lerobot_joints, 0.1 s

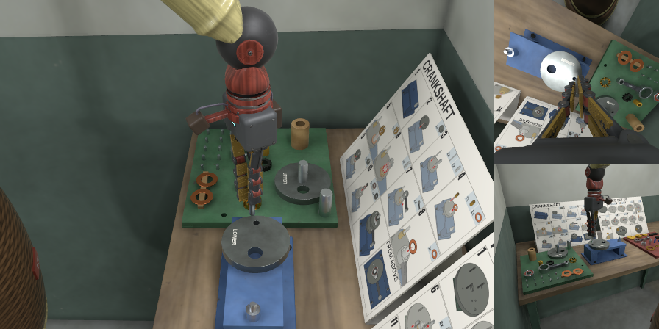R joints 11 19 28 91 0 42 -18, 594 -111 158, -1 1 -100, -11 99 1, 5. Torso joints 302. Camera 417 -713 743, 21 74 -64, 95 -31 -4
{"j1.pos": 11.3, "j2.pos": 18.8, "j3.pos": 28.2, "j4.pos": 90.9, "j5.pos": 0.3, "j6.pos": 42.4, "j7.pos": -17.8, "grip.pos": 4, "t1.pos": 302.0}

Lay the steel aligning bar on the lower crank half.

{"j1.pos": 12.0, "j2.pos": 19.3, "j3.pos": 28.4, "j4.pos": 90.6, "j5.pos": 0.3, "j6.pos": 41.6, "j7.pos": -16.5, "grip.pos": 0, "t1.pos": 302.0}
